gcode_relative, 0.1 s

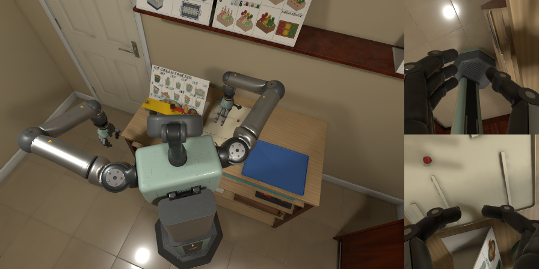R 514 -386 149, -8 -2 -100, -68 74 4, 25, tips 0 -22 129, 23 102 129, 0 20 131, -23 102 129. L 465 341 170, 0 -1 -100, 48 -88 1, 38, tips 0 29 145, 23 -27 146, 0 -27 146, -23 -27 146. Base. Camera -310 22 1327, 51 -15 -85, -24 -97 3

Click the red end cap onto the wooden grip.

T1 G91 G1 X2.4 Y-16.5 Z-15.8 A0.4 B-0.4 C0.0 S24.6
T2 G91 G1 X0.0 Y0.0 Z0.0 A0.0 B0.0 C0.0 S38.4
